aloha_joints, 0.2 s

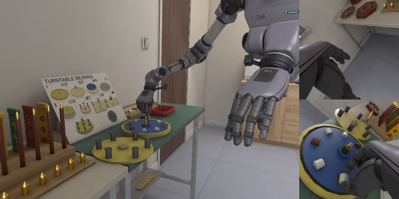R joints -18 45 92 67 -42 -39, 367 -475 50, 0 0 -100, 89 46 0, 5, tips 14 32 124, 22 59 125, 5 45 63, -12 42 56, -28 39 52. L joints 23 -11 88 -12 -74 0, 603 194 204, 0 0 -100, -100 0 0, 96, tips 15 12 123, 26 -105 124, 5 -106 125, -16 -106 122, -40 -102 103. Torso joints 573. Base. Camera 1047 419 360, -60 -78 -19, -79 61 1
[0.399, -0.201, 1.536, -0.203, -1.291, 0.008, 1.00, 0.015, 0.012, 0.123, 0.026, -0.105, 0.124, 0.005, -0.106, 0.125, -0.016, -0.106, 0.122, -0.040, -0.102, 0.103, -0.306, 0.784, 1.609, 1.178, -0.740, -0.675, 0.05, 0.014, 0.032, 0.124, 0.022, 0.059, 0.125, 0.005, 0.045, 0.063, -0.012, 0.042, 0.056, -0.028, 0.039, 0.052, 0.573, 0.000, 0.000, 0.000]

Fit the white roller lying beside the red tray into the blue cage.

[0.399, -0.201, 1.536, -0.203, -1.291, 0.008, 1.00, 0.015, 0.012, 0.123, 0.026, -0.105, 0.124, 0.005, -0.106, 0.125, -0.016, -0.106, 0.122, -0.040, -0.102, 0.103, -0.295, 0.767, 1.589, 1.174, -0.740, -0.692, 0.00, 0.017, 0.043, 0.121, 0.021, 0.048, 0.122, 0.005, 0.045, 0.062, -0.012, 0.042, 0.056, -0.027, 0.039, 0.052, 0.573, 0.000, 0.000, 0.000]
